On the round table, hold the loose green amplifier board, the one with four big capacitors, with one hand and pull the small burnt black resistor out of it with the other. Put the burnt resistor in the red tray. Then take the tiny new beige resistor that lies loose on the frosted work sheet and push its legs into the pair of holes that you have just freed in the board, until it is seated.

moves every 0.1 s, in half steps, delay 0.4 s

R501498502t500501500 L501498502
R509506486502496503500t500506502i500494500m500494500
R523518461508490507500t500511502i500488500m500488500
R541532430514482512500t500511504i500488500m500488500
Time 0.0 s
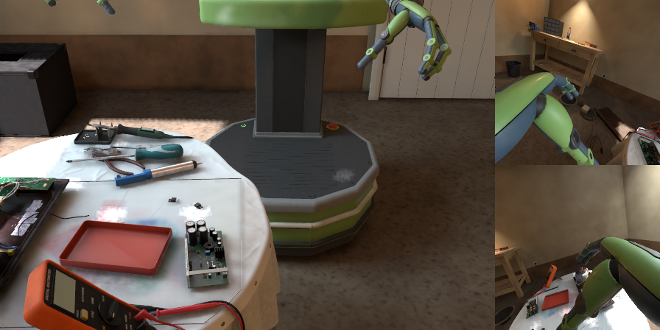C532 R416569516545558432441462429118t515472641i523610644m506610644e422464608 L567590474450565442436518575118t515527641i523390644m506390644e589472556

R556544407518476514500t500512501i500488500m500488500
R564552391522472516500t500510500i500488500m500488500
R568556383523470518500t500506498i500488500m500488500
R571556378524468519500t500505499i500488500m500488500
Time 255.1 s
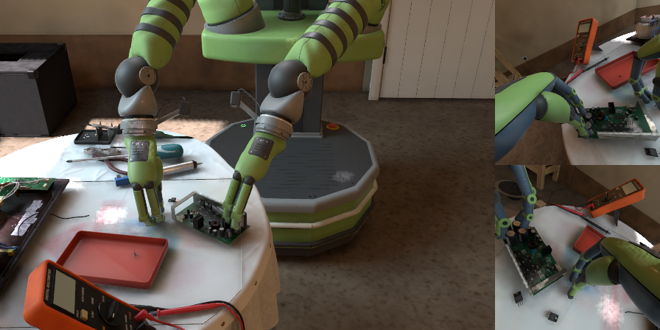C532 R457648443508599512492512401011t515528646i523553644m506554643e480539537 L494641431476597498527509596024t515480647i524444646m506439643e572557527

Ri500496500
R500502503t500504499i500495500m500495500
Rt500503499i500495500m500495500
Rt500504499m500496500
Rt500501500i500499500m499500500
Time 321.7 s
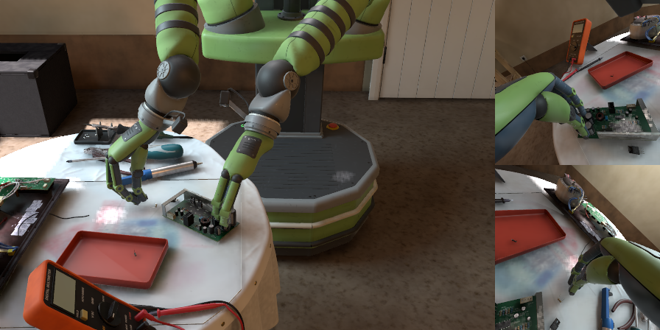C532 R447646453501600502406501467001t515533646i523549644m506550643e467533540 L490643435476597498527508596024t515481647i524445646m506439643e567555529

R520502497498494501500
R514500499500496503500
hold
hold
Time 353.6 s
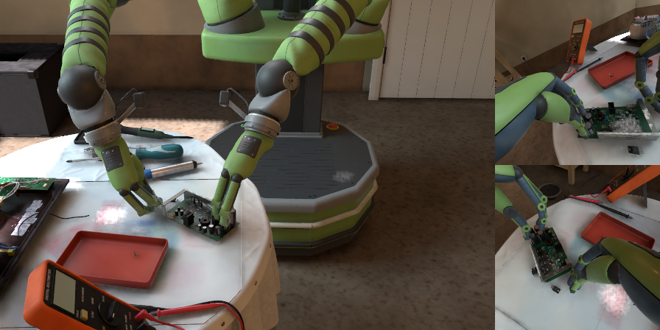C532 R453647451531587538515535408000t515538645i524545644m507545645e425565545 L489643435476597498527508596024t515481647i524445646m506439643e567555529

R500502500
hold
hold
hold
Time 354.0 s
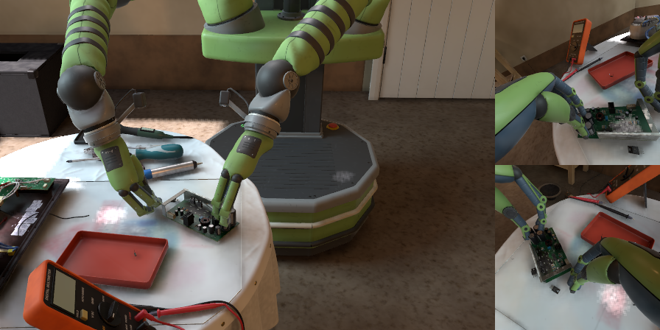C532 R453647451531587538515535408000t515538645i524545644m507545645e425565545 L489643435476597498527508596024t515481647i524445646m506439643e567555529

hold
R500502500
hold
Rt500499500i499499499m500499499
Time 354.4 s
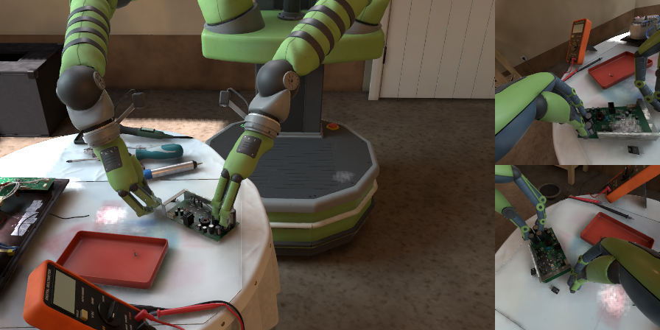C532 R453647451531587538515535408000t515538645i524545644m507545645e426566545 L489643435476597498527508596024t515481647i524445646m506439643e567555529

Rt501509499i498494497m499496497
R501502502500500500500t501507500i498494498m499497498
hold
hold
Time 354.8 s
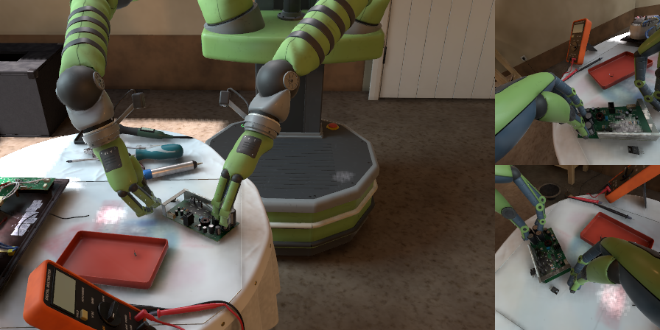C532 R452647450531587538515535408000t515538645i524545644m507545645e426566545 L489643435476597498527508596024t515481647i524445646m506439643e567555529

hold
hold
R501500504
hold
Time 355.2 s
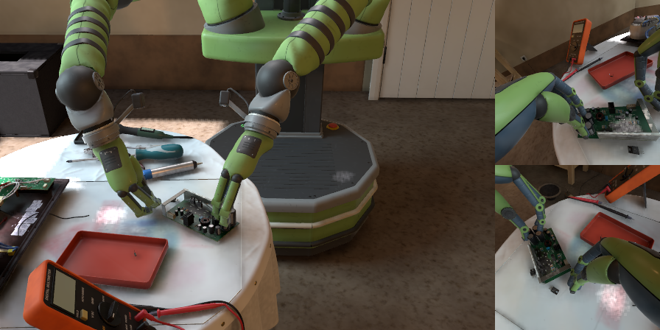C532 R453647450531587538515535408000t514538645i523544645m506545645e426566545 L489643435476597498527508596024t515481647i524445646m506439643e567555529

hold
R501498502
hold
hold
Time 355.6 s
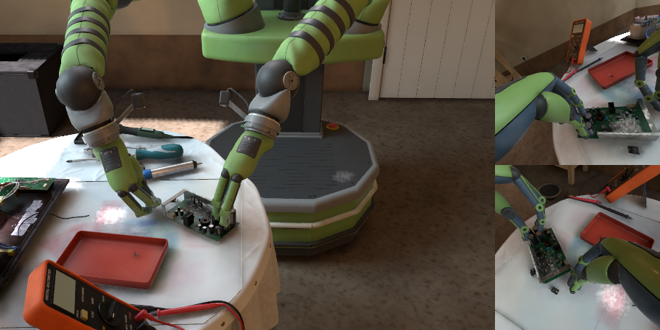C532 R453646451531587538515535408000t514538646i523544645m506545645e426566545 L489643435476597498527508596024t515481647i524445646m506439643e567555529

hold
R501496502
hold
Rt501503499i499498498m500498498
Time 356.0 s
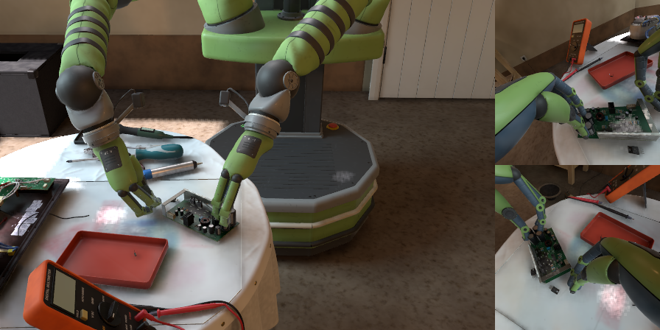C532 R453646451531587538515535408000t514538646i523544645m506545645e426566545 L489643435476597498527508596024t515481647i524445646m506439643e567555529

R502496503t501504499
Rt501505499i499497498
R501496502t501511499i498492497m500495497
Rt501512499m500494497
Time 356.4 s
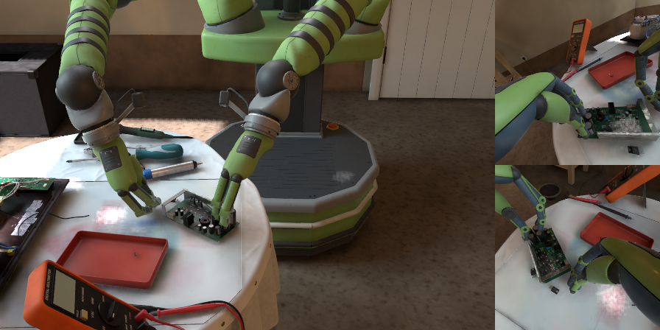C532 R452646451531587538515535408000t514538646i523545645m506546645e426565545 L489643435476597498527508596024t515481647i524445646m506439643e567555529

Rt502513499i498491497
Rt501502500i499499499m500497498
R502494503
R502490503t501504500i498498498
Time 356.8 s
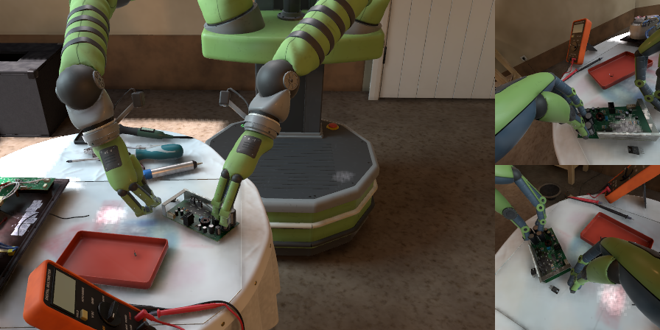C532 R452646451531587538515535408000t514539645i524544644m506546645e426565545 L489643435476597498527508596024t515481647i524445646m506439643e567555529

R502482503498500501500t502518497i497489494m500492496
R502476503497500502500t502519497i497488494
R502472503495500504500t502519497i497488495e489486506
R502470503495498504500t501498500i499499500m500497498
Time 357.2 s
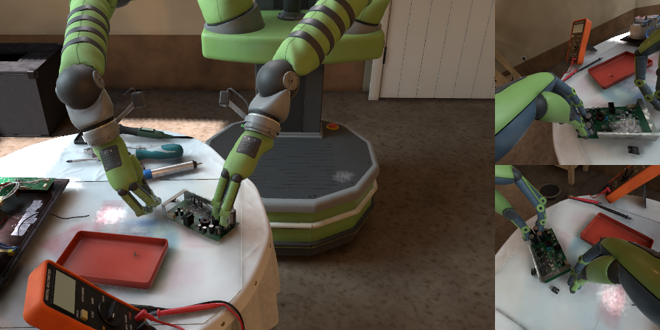C532 R453645451531587538515535408000t514538645i523546644m506547645e426565545 L489643435476597498527508596024t515481647i524445646m506439643e567555529

R502468503494498505500t502513498i497490496m499492496
R504466502492498506500t502509499i497492497m499493497
R510470503489498506500t501509499i498493497m500494497
R517474503486498508500t502506499i498494498
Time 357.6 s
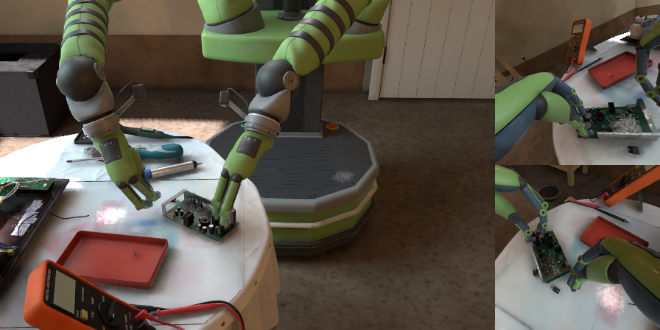C532 R453642451530588536515533407000t514541645i524545644m506546645e424562546 L489643435476597498527508596024t515481647i524445646m506439643e567555529

R524480502484498509500
R528486501483498510500
R532492499483498510500
R532494499481496511500
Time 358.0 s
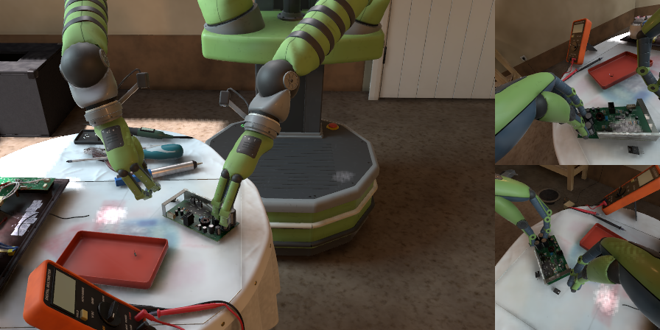C532 R454637451526591532515528405000t514540645i524544644m507545646e421556549 L489643435476597498527508596024t515481647i524445646m506439643e567555529

R534496499481496511500
R534496499481496511500
R534496499481498511500
R534496499481498511500
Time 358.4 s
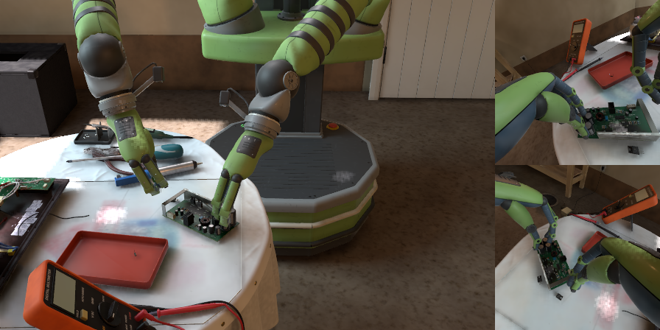C532 R458636450520595522515520403000t514540645i524544645m507546646e421549551 L489643435476597498527508596024t515481647i524445646m506439643e567555529

R533496501481498511500
R533498501483496510500
R532498499484496509500
R532498499488498507500
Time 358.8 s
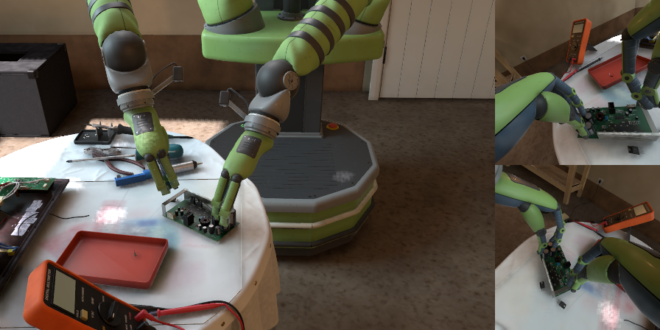C532 R463636449513598512515510402000t514540645i524544645m507545646e423542551 L489643435476597498527508596024t515481647i524445646m506439643e567555529

R533498498489498506500
R530500497492498506500e534482489
R528502497492498506500e532486489
R523504498
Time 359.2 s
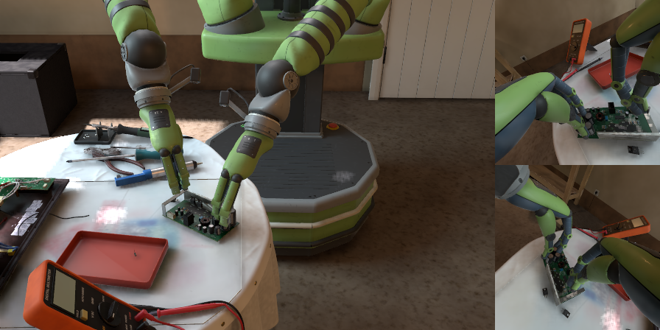C532 R469636448508600502517501401000t514540645i524544645m507545646e429535551 L489643435476597498527508596024t515481647i524445646m506439643e567555529

R520508500495500504500
R513512501497500502500
R510512500
R504510499498500501500
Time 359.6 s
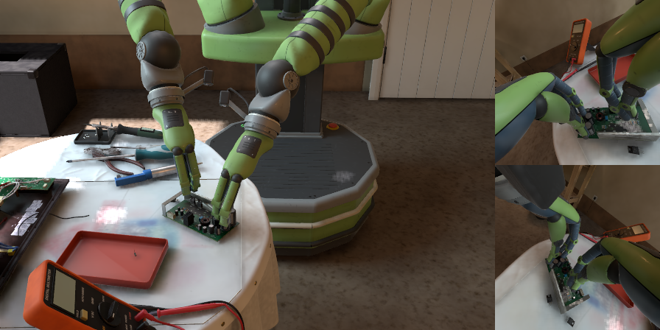C532 R473637447505600499518498402000t514540645i524544645m507546646e434532549 L489643435476597498527508596024t515481647i524445646m506439643e567555529

R503508500
hold
R501500502
hold
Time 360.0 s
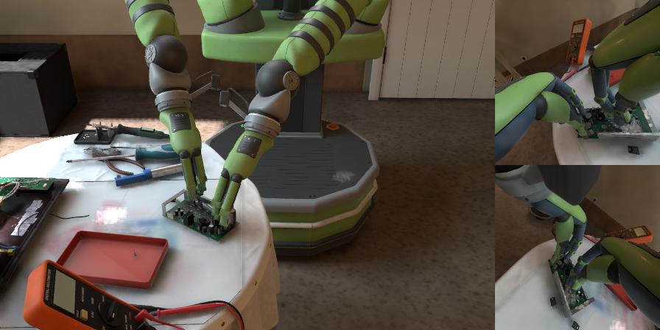C532 R474639447504600497518497402000t514540645i524544645m507546646e437531548 L489643435476597498527508596024t515481647i524445646m506439643e567555529

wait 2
R501500502
R498502501500500497500
R498502501502498496500
R498502501504498495500
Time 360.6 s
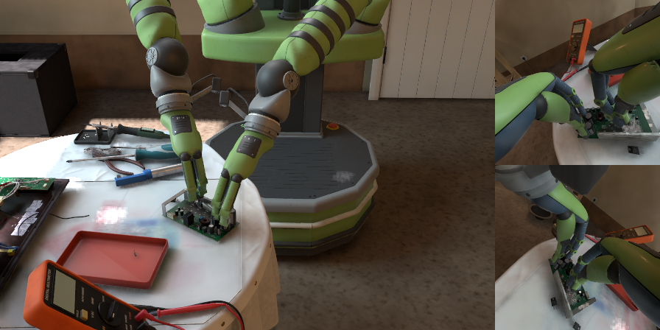C532 R474640447504600497518496402000t514540645i524544645m507546646e438531548 L489643435476597498527508596024t515481647i524445646m506439643e567555529

R500502500505498494500
R500504500507498492500
R499502498506498491500
R496502498507496490500
R496502498509496488500
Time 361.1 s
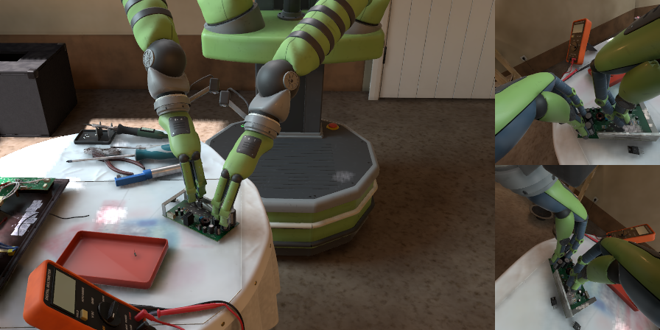C532 R474640447506600498519497402000t514540645i524544645m507546646e434535548 L489643435476597498527508596024t515481647i524445646m506439643e567555529

R495502496509496488500
R497502500511496487500
R497502500509498488500
R497502500509498488500
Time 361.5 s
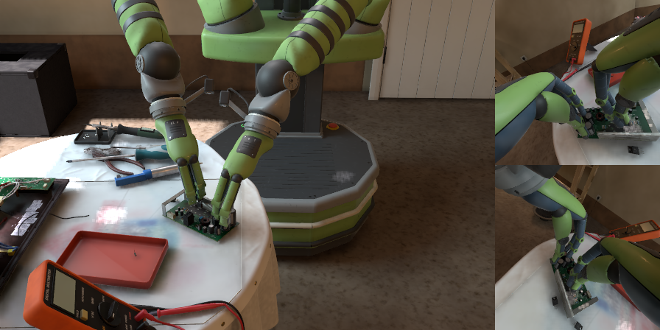C532 R474641447511599503520500402000t514540645i524544645m507546646e428542548 L489643435476597498527508596024t515481647i524445646m506439643e567555529

R497502500507498490500
R497502500507498492500
R498504501505498494500 Lt507462497
R501504502
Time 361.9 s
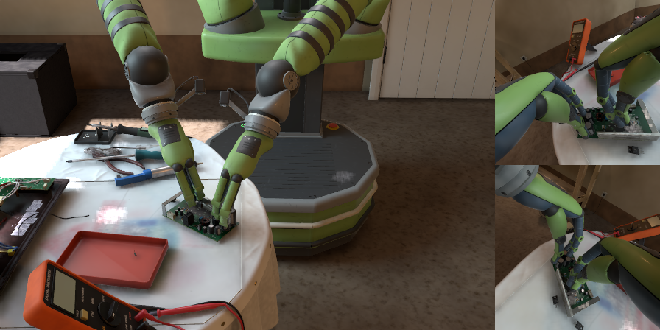C532 R473642446518598509522505403000t514540645i524544645m507546646e424550548 L489643435476597498527508596024t514481647i524445646m506439643e567555529

R501502502502498496500
R501502502
R501504502
hold
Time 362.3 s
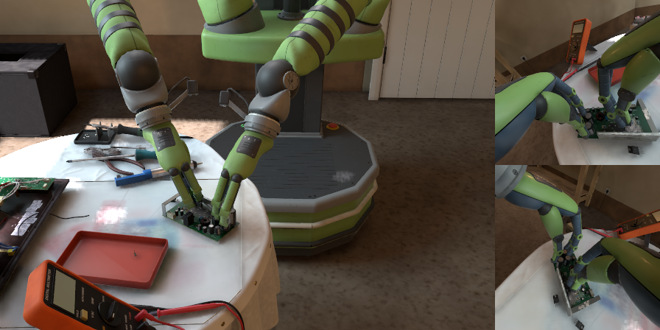C532 R473643446522597513524507403000t514540645i524544645m507546646e423554548 L489643435476597498527508596024t515481647i524445646m506439643e567555529

R502502503
R502502503
hold
R501500502
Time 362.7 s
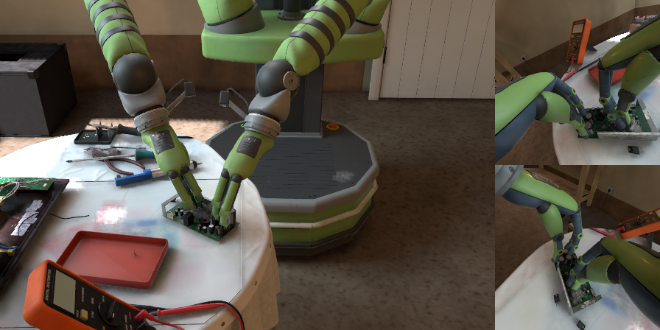C532 R473643447524596514525508403000t514540645i524544645m507546646e423556548 L489643435476597498527508596024t515481647i524445646m506439643e567555529

R501500502
hold
hold
hold
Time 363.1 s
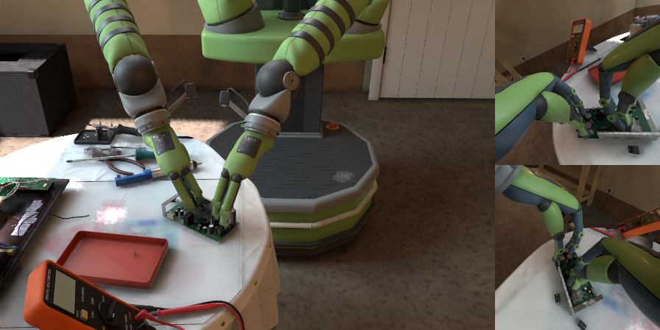C532 R473644447524596514524508403000t514540645i524544645m507546646e423556548 L489643435476597498527508596024t515481647i524445646m506439643e567555529

hold
hold
hold
R501500502
hold
R500500500
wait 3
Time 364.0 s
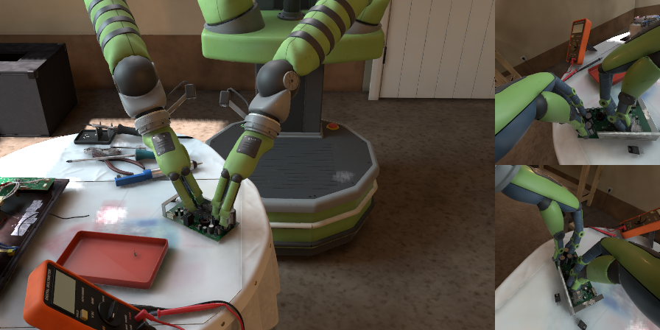C532 R473644447524596514525508403000t514540645i524544645m507545646e423556548 L490643435476597498527508596024t515481647i524445646m506439643e567555529

hold
R501500502
R503500500498500501500
R504500502498500504500
R502498503496500505500
R502498503496500505500
R502498503494500505500
R504498502494500505500
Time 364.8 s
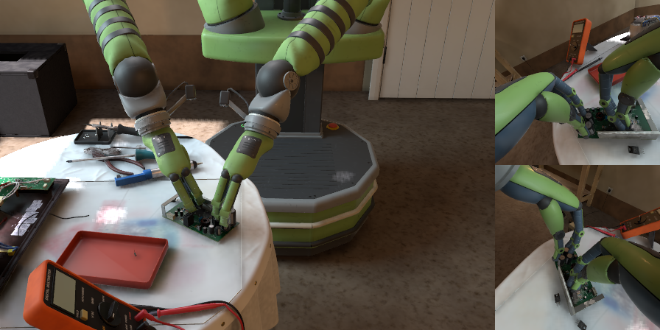C532 R473645447523597513525507403000t514540645i524544645m507545646e423556548 L490643435476597498527508596024t515481647i524444646m506439643e567555529

R504498502494500505500
R504496502494500505500
R504498502495500506500 Lt505462497
hold
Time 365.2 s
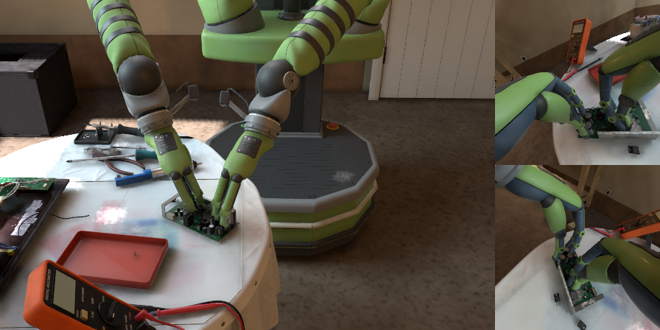C532 R473645447520597510524505403000t514540645i524544645m507545646e423553548 L490643435476597498527508596024t515481647i524444646m506439643e567555529

R501498502497500502500
R501498502
R501498502498500501500
hold
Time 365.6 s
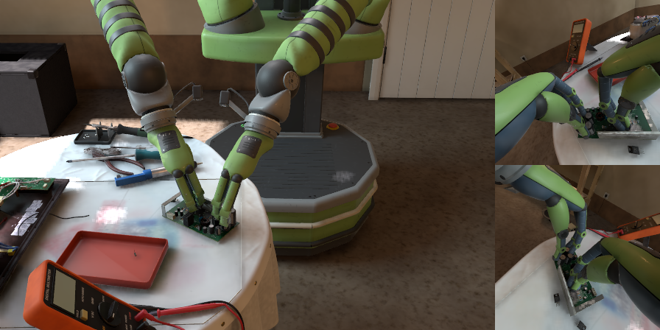C532 R473645447517598507524503403000t514540645i524544645m507545646e424550548 L490643435476597498527508596024t515481647i524445646m506439643e567555529

hold
hold
hold
hold
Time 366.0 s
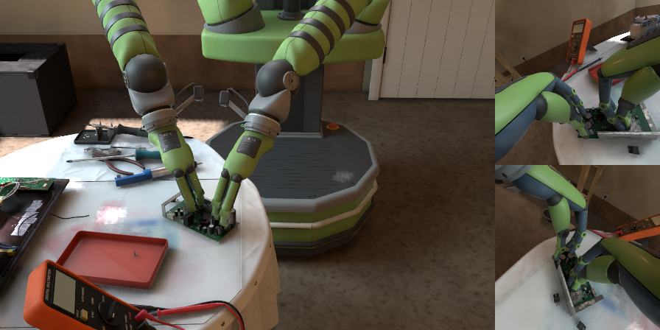C532 R473645447517598506524502403000t514540645i524544645m507545646e425549548 L490643435476597498527508596024t515481647i524445646m506439643e567555529

R503498500500502503500
hold
R504498502501502504500
R502498503501502504500
R504498502502502506500
R504498499502504506500
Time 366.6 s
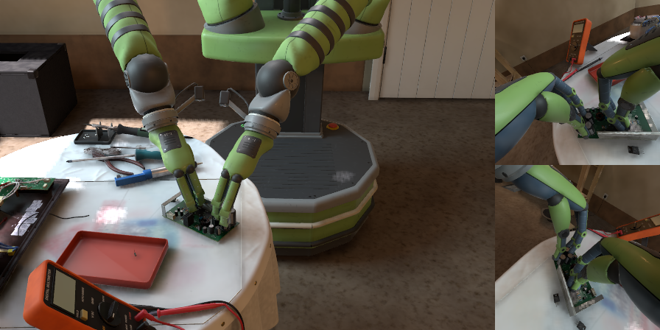C532 R473645446516599506524502403000t514540645i524544645m507546646e426549548 L490643435476597498527508596024t515481647i524445646m506439643e567555529

hold
R503498500501502504500
hold
R501498502500500503500
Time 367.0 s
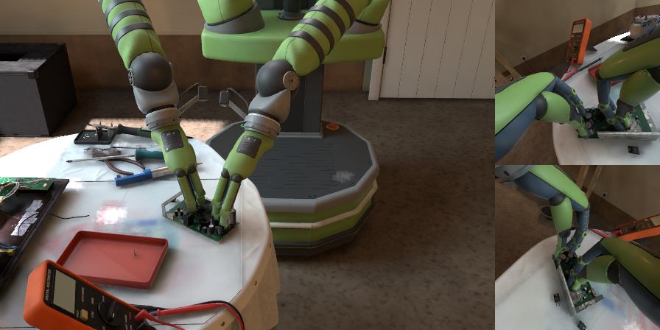C532 R474645447513599507522504403000t514540645i524544645m507546646e428547547 L489643435476597498527508596024t515481647i524445646m506439643e567555529

R501498502
hold
hold
hold
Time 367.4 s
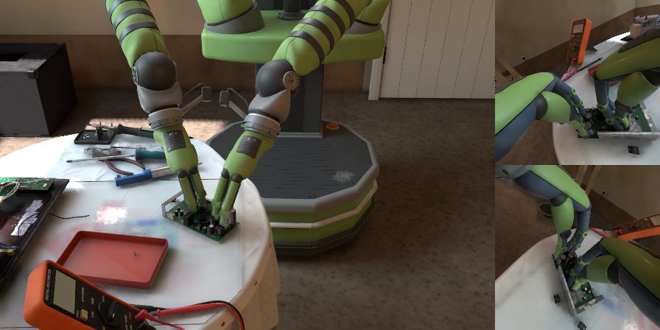C532 R474645447511599507521505402000t514540645i524544645m507546646e429546547 L489643435476597498527508596024t515481647i524445646m506439643e567555529

hold
hold
hold
R501500502
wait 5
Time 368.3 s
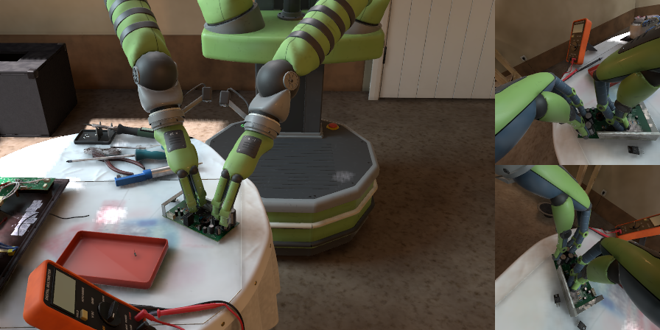C532 R474645447511599507521504402000t514540645i524544645m507545646e430545546 L490643435476597498527508596024t515481647i524445646m506439643e567555529

R498500501
hold
hold
hold
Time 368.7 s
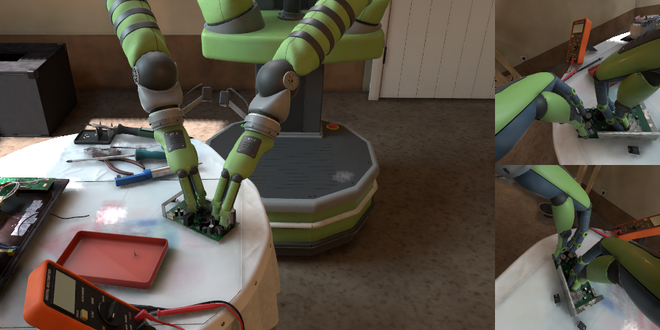C532 R474645447511599507521504402000t514540645i524544645m507545645e430545546 L489643435476597498527508596024t515481647i524445646m506439643e567555529

hold
hold
hold
hold
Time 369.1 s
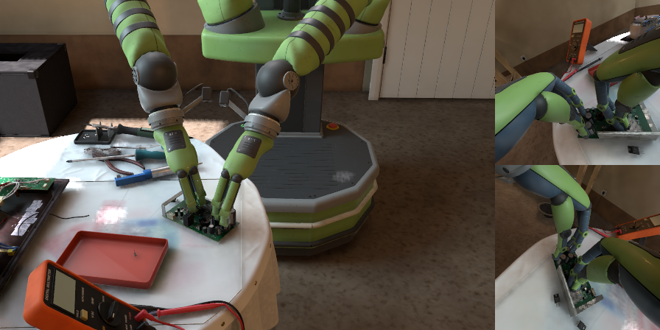C532 R474645447511599507521504402000t514540645i524544645m507545646e429545547 L489643435476597498527508596024t515481647i524444646m506439643e567555529

hold
hold
hold
hold
hold
R501502502
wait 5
R500500503498502501500
hold
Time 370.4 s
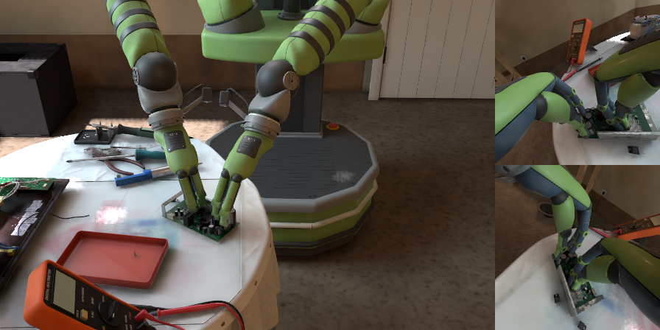C532 R474646447511599507521504402000t514540645i524544645m507545646e429545547 L489643435476597498527508596024t515481647i524444646m506439643e567555529

R500500503498500504500
R501500502496500505500
R501500502496500505500
R501500502494500505500
hold
R501498502494500505500
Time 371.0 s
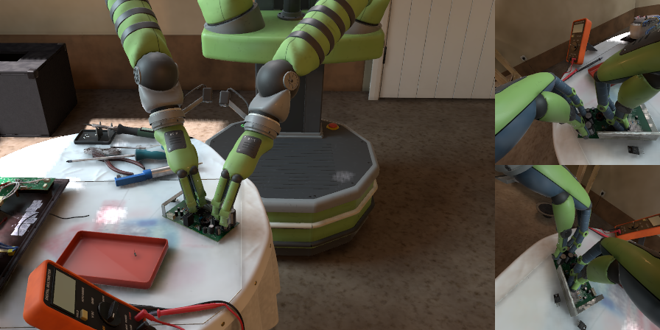C532 R474646447510599505521503402000t514540645i524544645m507545646e431544546 L489643435476597498527508596024t515481647i524444646m506439643e567555529

hold
R501498502495500504500
Rt501507499
hold
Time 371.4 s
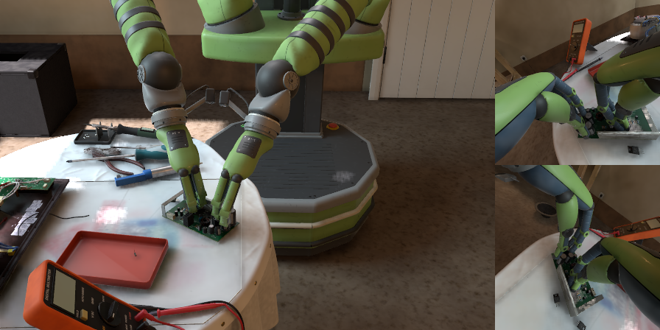C532 R474646447508600502521501402000t514540645i524544645m507545646e433541546 L489643435476597498527508596024t515481647i524444646m506439643e567555529

hold
hold
L502506503
hold
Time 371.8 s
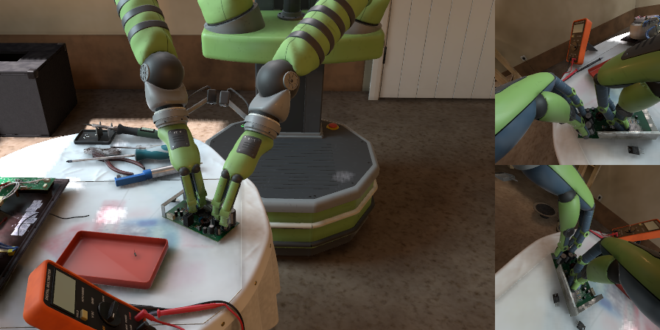C532 R474646447506600500521499402000t515540645i524544645m507546646e434539546 L489643435476597498527508596024t515481647i524444646m506439643e567555529

L502508503
hold
L502510503
hold
hold
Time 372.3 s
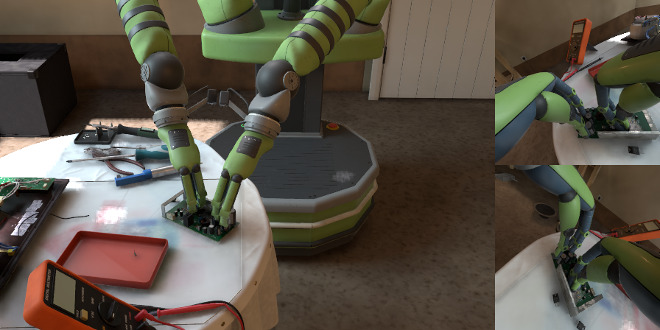C532 R473646446506600500521499402000t515540645i524544645m507546646e434539546 L489643435476597498527508596024t515481647i524445646m506439643e567555529

hold
R501498502498500501500e500502500
Re502502499
R501498502497500502500
R501498502497500502500
R501498502495500504500
R501498502495500504500
R501498502495500506500
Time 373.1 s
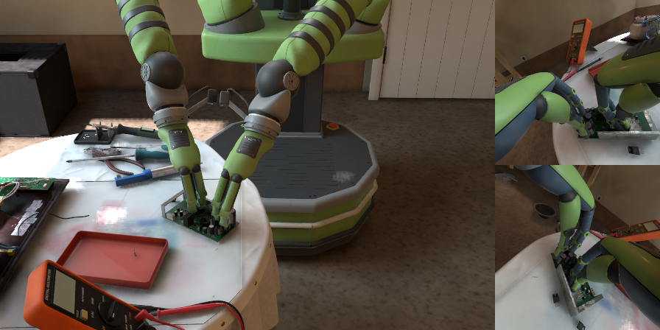C532 R473646446506600500521498402000t515540645i524544645m507546646e435539546 L489643435476597498527508596024t515481647i524445646m506439643e567555529

R501498502495500506500
R503498500494500505500
R503498500494500505500t501509499i497493497e550478490
R501498502494500505500t500498500i499500499m499499498e552476494
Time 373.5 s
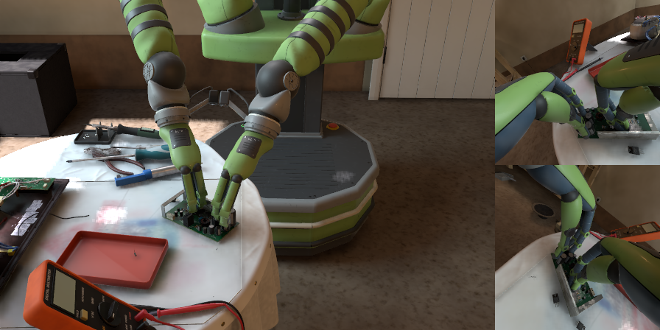C532 R473646446504600497521496402000t515540645i524544645m507546646e438535546 L489643435476597498527508596024t515481647i524445646m506439643e567555529

Re542480496
Lt504462497
R501500504498500501500t500501500i499498499m500498499e506500498
R502500503498500501500t500502500i499497498m500498499e493506500
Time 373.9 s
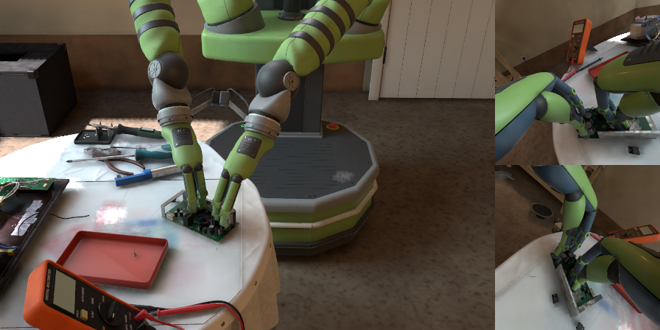C532 R474646446501600494521494402000t515540645i524544645m507546646e446531545 L489643435476597498527508596024t515481647i524445646m506439643e567555529

Rt500503500e490506500
Ri499496498
Rt501505500i498495498m500497498
Rt501503500i499497499
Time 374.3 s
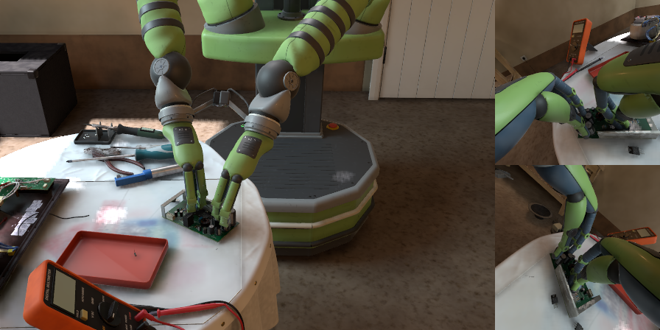C532 R473646446500600492521492403000t515538645i524546645m506546645e449529545 L489643435476597498526508596024t515481647i524445646m506439643e567555529

Rt500501500i499498499m500498499
Rm500499499
hold
Ri500498499
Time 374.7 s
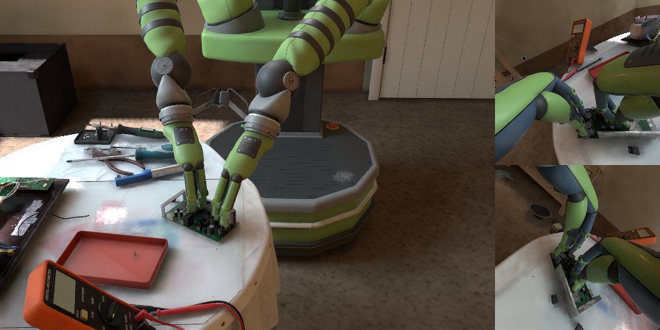C532 R473646446500600492521492403000t515539645i524545644m506546644e448530545 L489643435476597498526508596024t515481647i524445646m506439643e567555529

R501500504t501501499m499499499
hold
Rt501500499i499499499
Rt500498500i499499500m500499500
hold
